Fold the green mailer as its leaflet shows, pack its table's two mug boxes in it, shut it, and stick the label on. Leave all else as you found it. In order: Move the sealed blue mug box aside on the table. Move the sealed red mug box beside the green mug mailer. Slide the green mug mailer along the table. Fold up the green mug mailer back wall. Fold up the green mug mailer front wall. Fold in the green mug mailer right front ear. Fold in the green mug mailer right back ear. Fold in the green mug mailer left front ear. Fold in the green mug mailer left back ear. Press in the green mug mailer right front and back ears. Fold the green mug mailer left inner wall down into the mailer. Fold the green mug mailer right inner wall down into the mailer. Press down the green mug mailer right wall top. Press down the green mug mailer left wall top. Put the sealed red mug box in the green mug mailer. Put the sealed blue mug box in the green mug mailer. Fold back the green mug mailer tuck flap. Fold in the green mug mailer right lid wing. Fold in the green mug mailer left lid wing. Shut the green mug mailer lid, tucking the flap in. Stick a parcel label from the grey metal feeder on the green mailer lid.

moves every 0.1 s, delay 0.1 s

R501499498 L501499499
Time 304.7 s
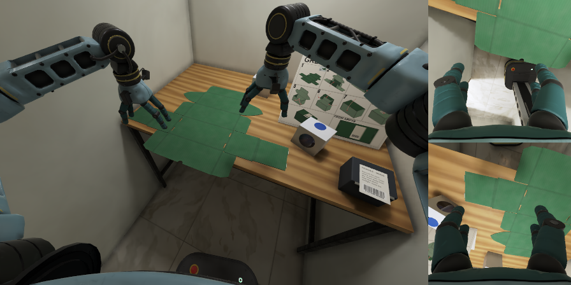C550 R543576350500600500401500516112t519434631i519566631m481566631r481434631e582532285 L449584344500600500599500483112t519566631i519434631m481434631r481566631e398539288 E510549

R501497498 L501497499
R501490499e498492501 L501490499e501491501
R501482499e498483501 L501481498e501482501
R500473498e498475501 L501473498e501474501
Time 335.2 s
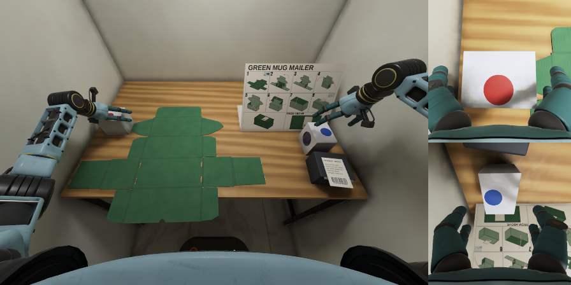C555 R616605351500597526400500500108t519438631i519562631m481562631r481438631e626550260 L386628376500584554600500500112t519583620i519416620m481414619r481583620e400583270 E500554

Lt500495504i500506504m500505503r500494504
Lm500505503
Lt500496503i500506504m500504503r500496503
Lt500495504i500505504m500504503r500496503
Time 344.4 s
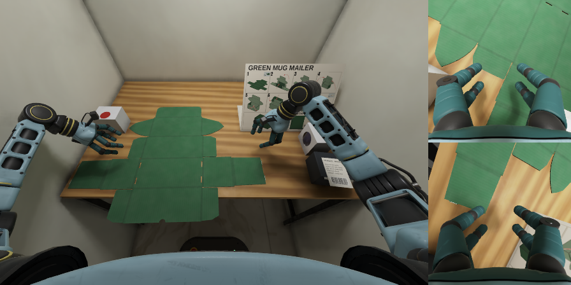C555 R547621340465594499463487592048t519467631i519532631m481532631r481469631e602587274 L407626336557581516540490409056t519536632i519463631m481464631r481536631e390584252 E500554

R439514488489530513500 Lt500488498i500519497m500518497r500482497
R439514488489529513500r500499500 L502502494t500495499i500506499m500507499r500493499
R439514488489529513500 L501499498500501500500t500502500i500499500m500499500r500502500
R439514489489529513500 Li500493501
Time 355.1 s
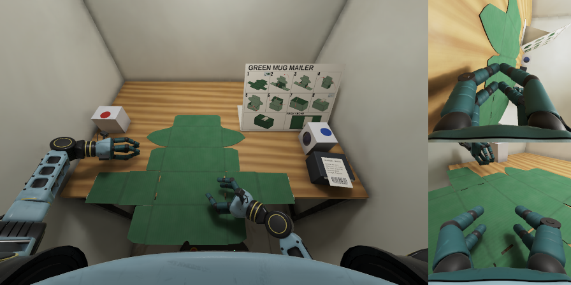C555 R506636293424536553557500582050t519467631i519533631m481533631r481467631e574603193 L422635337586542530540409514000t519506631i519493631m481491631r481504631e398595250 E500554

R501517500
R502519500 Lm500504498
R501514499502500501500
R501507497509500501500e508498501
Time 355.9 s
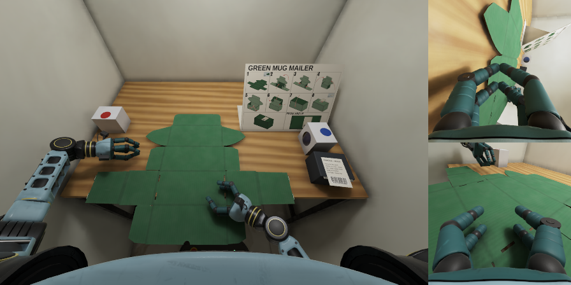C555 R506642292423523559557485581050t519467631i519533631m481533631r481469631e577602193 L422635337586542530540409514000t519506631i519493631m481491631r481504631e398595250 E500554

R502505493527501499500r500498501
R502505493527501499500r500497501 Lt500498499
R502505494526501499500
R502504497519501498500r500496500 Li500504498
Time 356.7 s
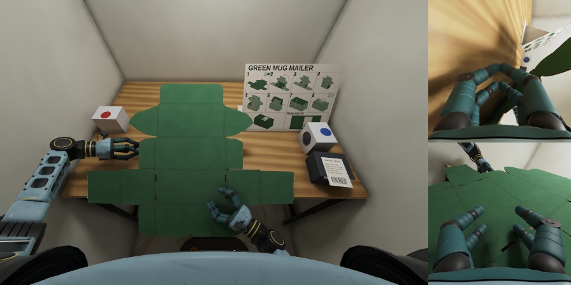C555 R507642289424496564558451566050t519467631i519533631m481533631r481468631e563602191 L422635337586542530540409514000t519506631i519493631m481492631r481505630e398595250 E500554

Rr500496500 L517502503502504494500t500499498
Rm500501500 L533504507503508487500
Rr500495500 L548506510505511482500t500499499m500503498
L554506510504513482500
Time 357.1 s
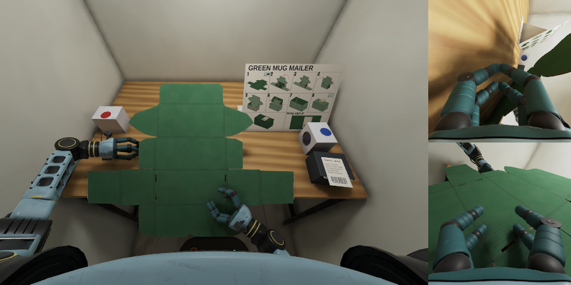C555 R507642289424496564558451565050t519467631i519533631m481533631r481468631e563602191 L429636338591533526532406510000t519507630i519494630m481491631r481504630e404598256 E500554

Rr500495501 L558505509503513486500
R501502501499500499500 L560504507502513490500
R501501503491500499500 L561503506501513493500
R501501505483500499500 L558503506501512494500
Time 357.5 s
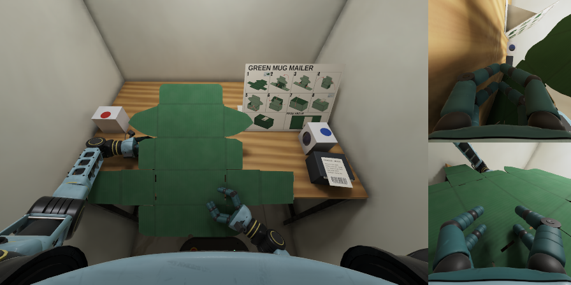C555 R506642289423497564557452566050t519467631i519533631m481532631r481467631e563602191 L449638341598516512516401502000t519507630i519494630m481491630r481504630e415599268 E500554

R501501507476500499500 L541502504501509497500
R501501508474500500500 L522501502
R501503508473500500500r500494501
R501503508473501500500 L501500501
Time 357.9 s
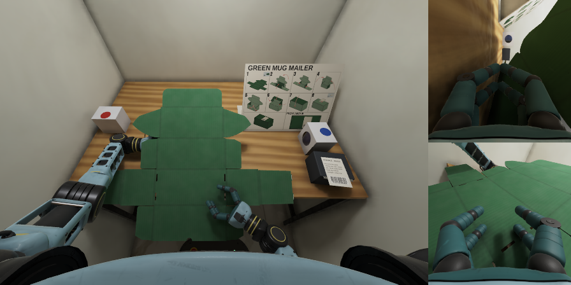C555 R506641291423514562557471577050t519467631i519533631m481533631r481468631e576602193 L462638342599512502512401500000t519507630i519494630m481491630r481504630e421598274 E500554

R501505509473501500500m500500501 Lt500497500m500504499
R502507509474501500500r500494500
R502509507481501500500 Lt500498499
Lr500499499
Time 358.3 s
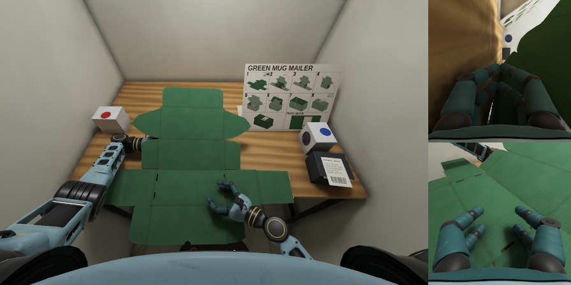C555 R506641293423530557557491582050t519467631i519533631m481532631r481465631e584603198 L462638342599512502512401500000t519507631i519494630m481490631r481503630e421598274 E500554

Rm500503501
R501508500497500501500m500504501r500499500 Lt500498499m500504498
Rm500505501
R501507499r500501501
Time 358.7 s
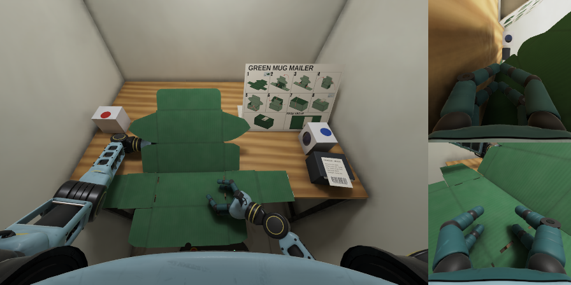C555 R507641294423535554557498582050t519467631i519533631m481530631r481463631e583604198 L462638342599512502512401500000t519507630i519494630m481491630r481504630e422598274 E500554

Rm500506502r500502501
Rm500507502
R501508500r500503500
R501509500m500507501r500503500 L500498499
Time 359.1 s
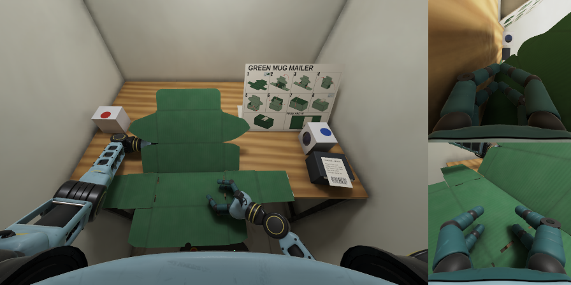C555 R507641293423535554557498582050t519467631i519533631m481531631r481464632e583604198 L462638342599512502512401500000t519507630i519494630m481491630r481504630e422598274 E500554

Rm500508501 L498490492500500499500
Rr500504500 L496480483
Rm500509501 L496473476500502498500m500503499e477513462
Rr500505500 L498471471499503498500e477509463
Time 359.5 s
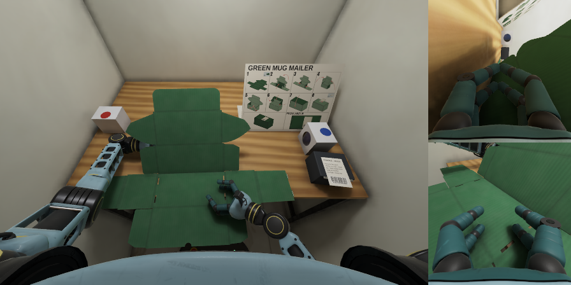C555 R506642293423534554557499582050t519467631i519533631m481531631r481464631e583604198 L461634338599511502511401500000t519507630i519494630m481491630r481504630e417602265 E500554

Rm500509500 L500473469499505498500
Rm500509500r500505500 L501476468500505498500
Rm500509500r500505499 L502479466500505498500
Rm500509500r500506499 L502482465500505499500
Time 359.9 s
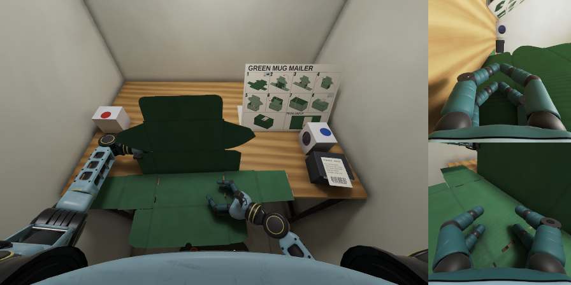C555 R506642293423534554557499582050t519467631i519533631m481532631r481465631e583604199 L460626329600510498510400500000t519507630i519494630m481491630r481504630e412603257 E500554

Rm500509500 L502485463500505499500
Rr500506500 L502489462500504499500
L503493461
L503497466499502500500
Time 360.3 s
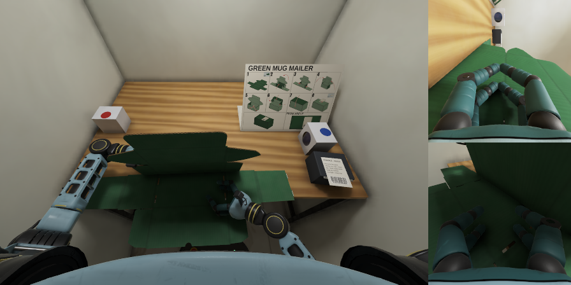C555 R506642293423534553557500582050t519467631i519533631m481533631r481466631e583604199 L461620314599509492509400499000t519507630i519494630m481490630r481504630e406604242 E500554

Rr500506500 L502500494499501500500m500504499
L500504527499500500500
Rr500506500 L499511550500497500500
L500518557500495500500
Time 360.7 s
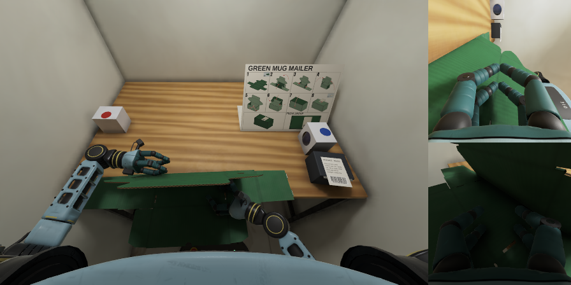C554 R506642294423534553557500582050t519467631i519533631m481534631r481467631e583604200 L461620312599509491509400499000t519507630i519494630m481491630r481504630e406604242 E500554

Rm500508501 L500525556500493501500
Rm500508501 L500531553500492502500
L500537549500491503500
L501540543500491504500
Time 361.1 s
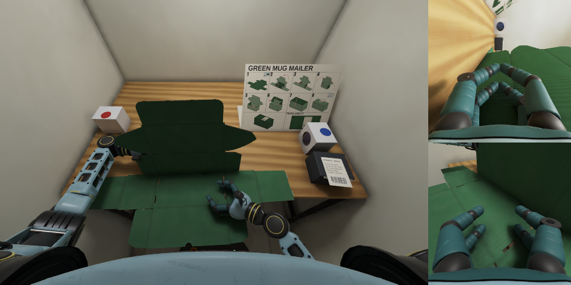C555 R506642293423534553557500582050t519467631i519533631m481533631r481467631e583604199 L460627330600508497508400500000t519507630i519494630m481491630r481505630e413603259 E500554

Rr500506500 L501530529
Rm500508501
L501506506
Rr500507500
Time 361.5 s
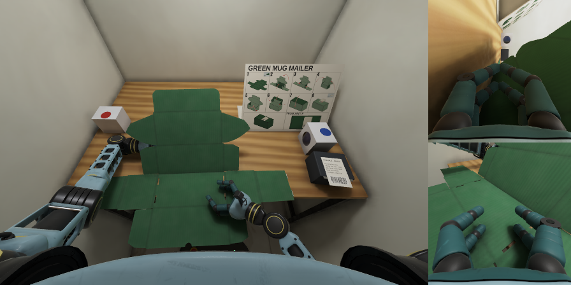C555 R506642293423534553557500582050t519467631i519533631m481533631r481466631e583604199 L460638341599511505511401500000t519507630i519494630m481491630r481505630e420599272 E500554

hold
Rt500505500i500495500m500499501r500508500 L498500501500498501500
Rm500496500r500506500 L479499499499492503500t500503500i500498499m500499499r500502499
Rt500505500i500495500m500495500r500505500 L457497497498486505500t500511501i500489501m500492501r500511501
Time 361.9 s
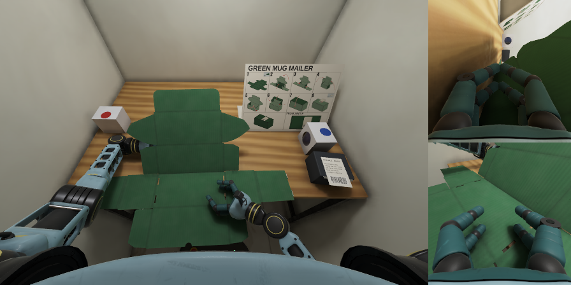C555 R506642293423534553557500582046t519469631i519531631m481532632r481466631e583604199 L459638342599512506512401500000t519507630i519494630m481491630r481505630e418600269 E500554

Rt500505500i500495500m500494500r500505500 L441495495498481506500t500516501i500483501m500487501r500517501
Rt500505500i500495500r500505500 L436494494498479507500m500488501
Rt500505500i500495500m500494500 L436493493499479507500t500507500i500491500r500512500
Rt500505500i500495500r500500499 L439492491500482508500i500497500m500497500r500507500
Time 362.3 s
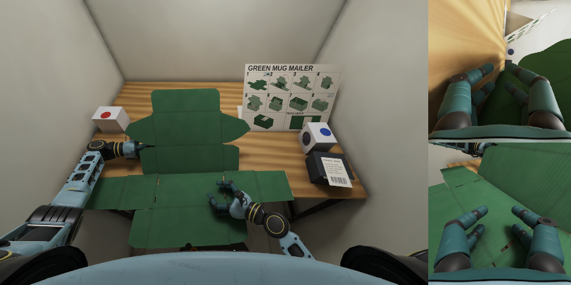C555 R507642294423534554557500582036t519474631i519526631m481531632r481464632e583604199 L442637341595519524518402505024t519521631i519481631m481481631r481517631e410602258 E500554

Rt500505500i500495500m500494499 L453488486504493512500t500499500r500502500e472487471
Rt500505500i500495500m500494499 L469484481508506516500i500501500r500499500e473482481
Rt500505500i500495500r500501500 L486482479510516519500r500498500
Rt500505500i500495500r500500501 L496482478510521519500r500498500
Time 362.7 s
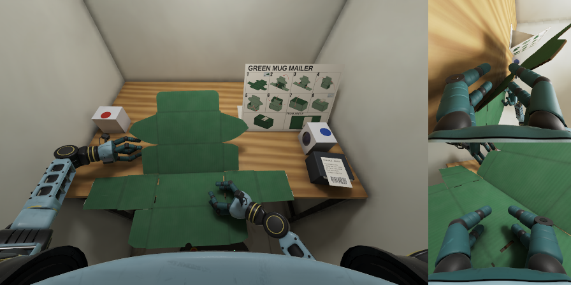C555 R507642294423534554558500582023t519481631i519520631m481529631r481463631e583604199 L424632335588532535533406502028t519522631i519478631m481479631r481523631e398596245 E500554

Rt500505500i500495500m500499500 L501483478510523518500m500501500
Rt500505500i500495500 L502483478510524518500t500499500i500501500r500499500
Rt500505500i500495500 L503483478510524518500
Rt500505500i500495500m500499500 L503483479510524518500
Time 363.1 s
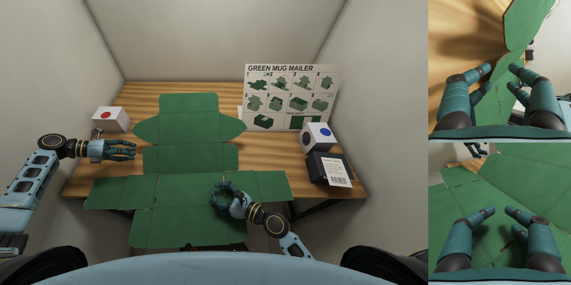C555 R507642294423534554557500582013t519486631i519515631m481530631r481463631e583604199 L423627328587547518550415482027t519521631i519478631m481479631r481521631e393592244 E500554

Rt500505500i500495500m500499500 L505484479510523518500
R502506499t500505500i500495500 L509486481510523518500
R510493495499497500500t500505500i500495500 L516490482510523518500
R521481489500494502500i500495500m500499500 L523494485510524518500
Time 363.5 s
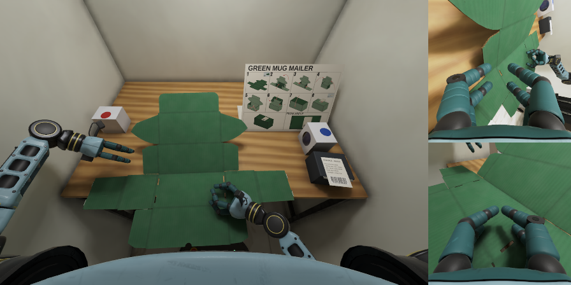C555 R507642294423534554557500582001t519492631i519510631m481530631r481463631e583604199 L424622320577564502559431457025t519521631i519479631m481479631r481521631e388585243 E500554

R537479480502492505500t500504498i500494498m500493499r500507499e541474491 L532498487510524518500
R548487471504493508500t500514492i500479488m500476493r500525494e534467482 L538501488510523517500
R555496467505494509500t500501500i500496500m500495500r500504500e518467474 L542503488511523517500
R556500466505495510500i500497500m500497501r500504501 L543504489511523517500
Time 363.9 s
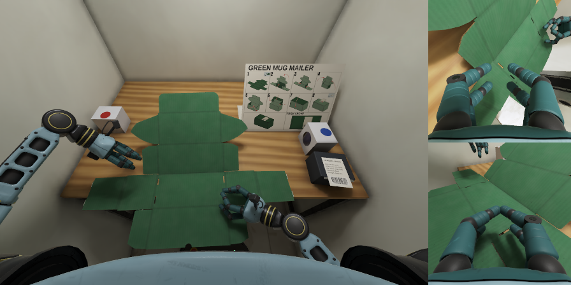C555 R519637286417529547550502587000t519496630i519507631m481518629r481475630e595594193 L435621314557581490555453431025t519521631i519479631m481479631r481521631e387583245 E500554

R557501466505496510500i500498500m500501503r500501502 L543505490511523518500
R557503466505496511500m500498501 L543506490510523518500
R555509465506495512500m500496500r500505500 L543506490510523518500
R550517465507494514500m500495500r500505500 L543505489510522517500
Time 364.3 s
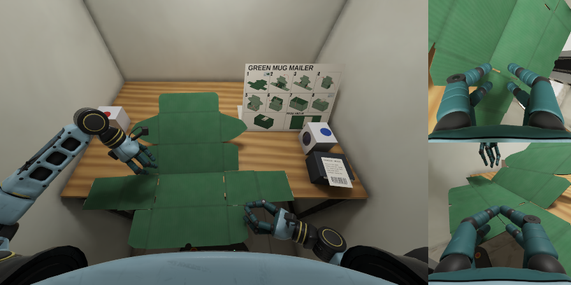C555 R536637276412519544545502589000t519494632i519507632m481518631r481476631e595588186 L448623311538592488543472414025t519521631i519479631m481479631r481521631e391585252 E500554

R535532469508493516500m500495500r500505500 L543505489511522517500
R518545474509492518500t500502499i500497499m500495500r500505500 L543507490511522517500e525507533
R497553479509491519500m500495500r500505500 L543515492510521516500e529507533
R479551483508491517500m500495500r500505500 L541526496508519514500
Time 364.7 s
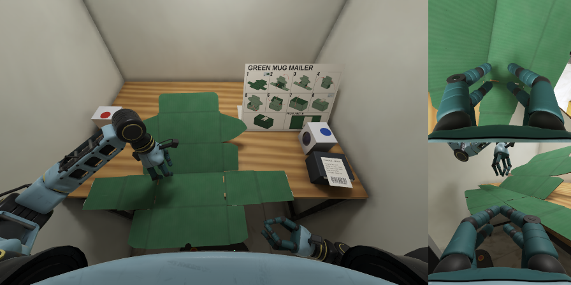C555 R550648264407495537537501593000t519494632i519507632m481512631r481482631e591597194 L464626307511599495518493402025t519521631i519479631m481479631r481521631e401590265 E500554

R460537487506493512500m500495500r500505500 L534541501505513509500
R445520491503495506500m500495500r500505500 L525550506
R436508493501497502500m500495500r500505500 L513543505
R433501495r500505500 L505530502501500500500
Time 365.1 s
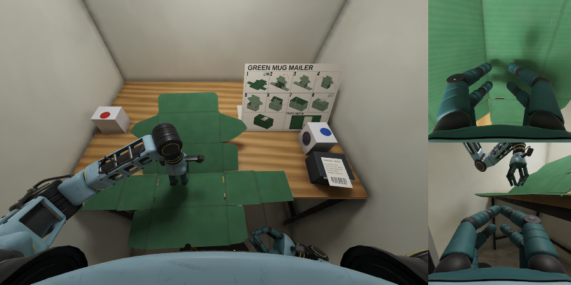C555 R538659259407479530531500595000t519494632i519507632m481508631r481487631e583606202 L474638308500600499505499400025t519521631i519479631m481479631r481521631e409594269 E500554

R432499495r500505500e474503493 L500519500
R436498496r500505500 L500515499
R456499497
R477499500t500505498i500492497m500494498r500505498 L500513499
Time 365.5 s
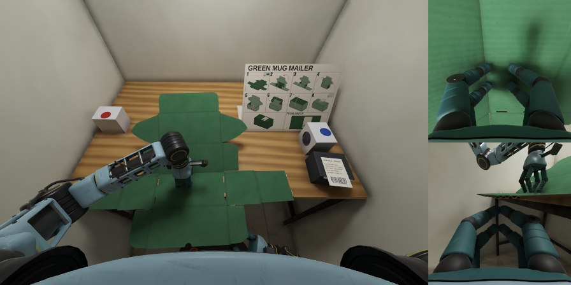C555 R513660259407479529530500595000t519494632i519507632m481505632r481491632e573608202 L476645310500600501504501400025t519520631i519479631m481479631r481520631e411596270 E500554

R493500501m500494498 Li500501500
Rt500504498i500493497m500495498r500504498
Lt500499500i500504499m500504499r500497500
Rr500504498 Lt500495499i500510497m500510497r500492498
